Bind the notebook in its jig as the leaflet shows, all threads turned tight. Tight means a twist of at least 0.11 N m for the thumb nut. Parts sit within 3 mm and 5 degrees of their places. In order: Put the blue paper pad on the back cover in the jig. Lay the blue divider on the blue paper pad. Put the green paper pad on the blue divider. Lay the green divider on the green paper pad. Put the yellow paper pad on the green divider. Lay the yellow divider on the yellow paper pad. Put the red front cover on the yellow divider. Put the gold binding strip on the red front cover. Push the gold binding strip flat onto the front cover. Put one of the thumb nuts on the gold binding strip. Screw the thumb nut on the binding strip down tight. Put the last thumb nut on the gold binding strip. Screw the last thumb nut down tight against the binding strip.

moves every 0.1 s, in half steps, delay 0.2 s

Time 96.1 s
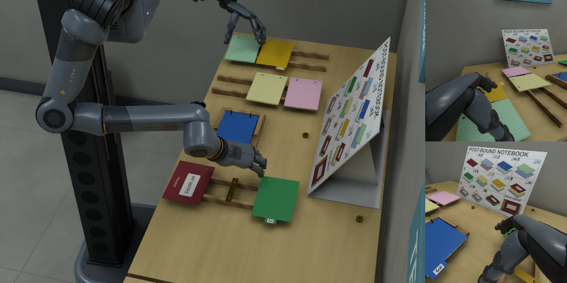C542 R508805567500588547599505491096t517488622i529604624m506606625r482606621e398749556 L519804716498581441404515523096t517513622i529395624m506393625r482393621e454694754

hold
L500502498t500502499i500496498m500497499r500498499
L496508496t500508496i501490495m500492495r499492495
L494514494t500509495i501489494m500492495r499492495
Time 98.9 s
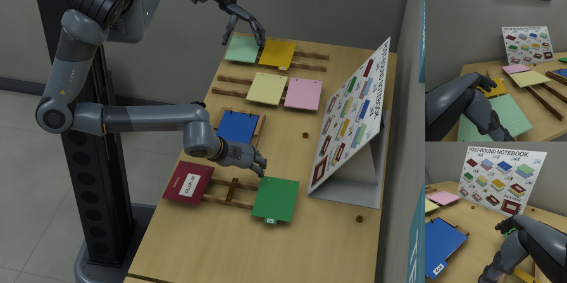C542 R508805567500588547599505491096t517488622i529604624m506606625r482606621e398749556 L518807716497581442404514524096t517516620i529394623m506393624r482393621e454696754

L494516498502500496500t500499501i500501500m500500501
L494518498t500499500i500501500m500500501
L496516500t500497501i500501501m500501500
L500514500t500500501i500499500m500500499
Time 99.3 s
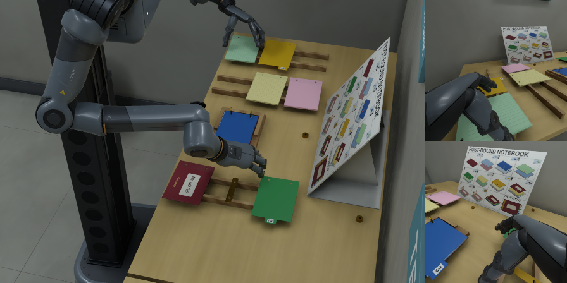C542 R508805567500588547599505491096t517488622i529604624m506606625r482606621e398749556 L517808715498581442404515524096t517513621i529395624m506393624r482393621e453698754

L502512498t500500501
L500508500m500499500
Lt500501500
hold
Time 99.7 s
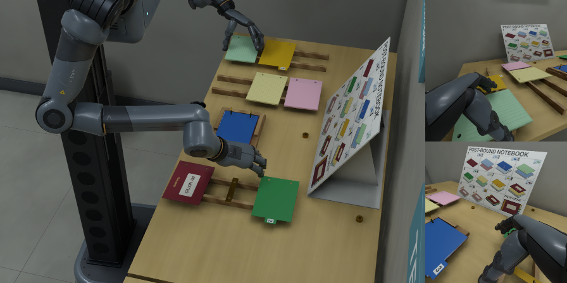C542 R508805567500588547599505491096t517488622i529604624m506606625r482606621e398749556 L517812715499582442404516524096t517513622i529394624m506393624r482393621e453701753

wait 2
L500504500t500502499i500497499m500498499r500498499
L502508500
L502510498m500498499r500498499
L504510500
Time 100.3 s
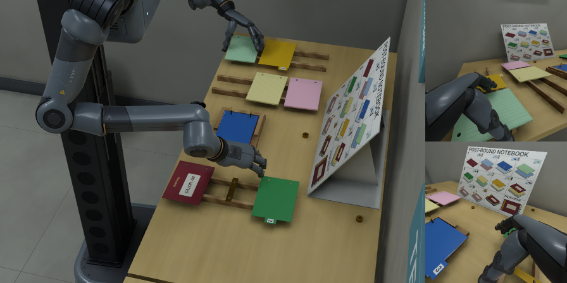C542 R508805567500588547599505491096t517488622i529604624m506606625r482606621e398749556 L517813715498582442404515524096t517514621i529392623m506392624r482392620e453702753

L502506500
hold
Lt500497501i499505502m500503501r500503501
L500500500t500495502i499507502m500505501r501505501
